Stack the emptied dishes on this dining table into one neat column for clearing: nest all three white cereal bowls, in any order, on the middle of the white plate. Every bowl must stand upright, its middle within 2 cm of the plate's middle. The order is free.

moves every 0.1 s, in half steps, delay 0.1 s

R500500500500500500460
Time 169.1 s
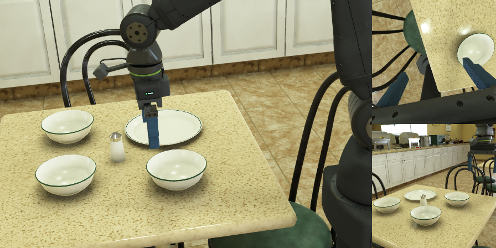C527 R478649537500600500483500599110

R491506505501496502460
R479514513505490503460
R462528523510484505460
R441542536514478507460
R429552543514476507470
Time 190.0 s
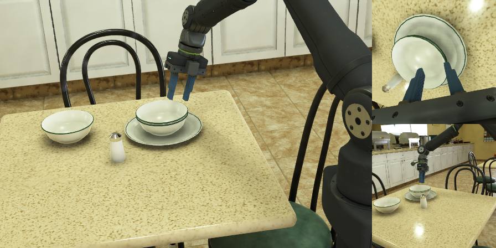C527 R486683654471595486585532541040

R407472475500522503500
R403482474500526503500
R401490475500528503500
R401496475500528503500
R402502476500528503500
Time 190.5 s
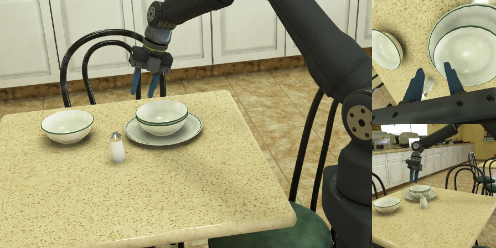C527 R460677647467594493592534521040

R402506476501528504500
R405514477501528504500
R412520479500526503500
R422528483500524503500
R448526492501520504500
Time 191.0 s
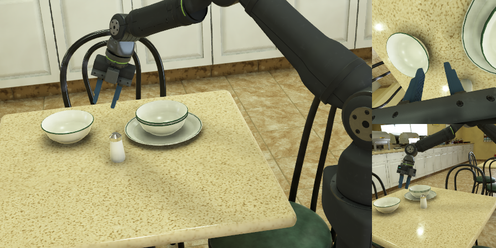C527 R435680641464593501593536496040

R472522498500516503500
R490514501500510503500
hold
hold
R500500500
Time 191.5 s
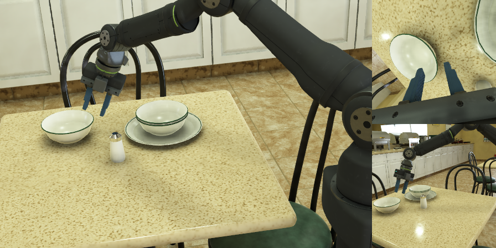C527 R429684641462592505592538487040

hold
R497510500
R493522501
R487534503
R484540503
R486538502
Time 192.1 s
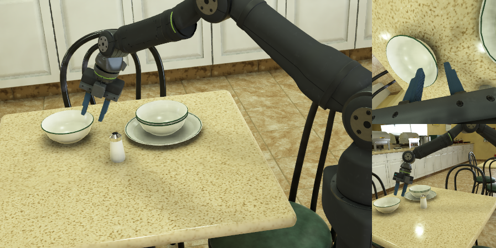C527 R427690641462593505592538487040

R489528502
R493518501
R496512501
hold
hold
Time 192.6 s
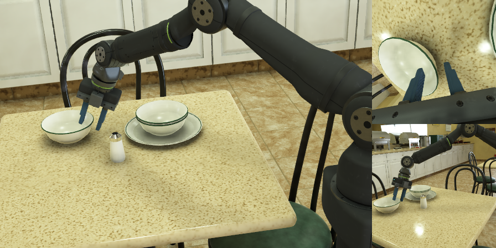C527 R425696642462592505592538487040

R500500500500500500460
hold
hold
hold
hold
hold
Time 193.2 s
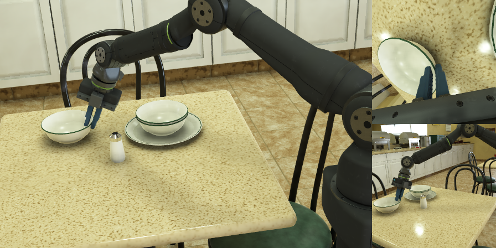C527 R425696642462592505592538487003

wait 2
R506482500
R517466501
R542450503500500500500
R568444505499500498500
R586444504
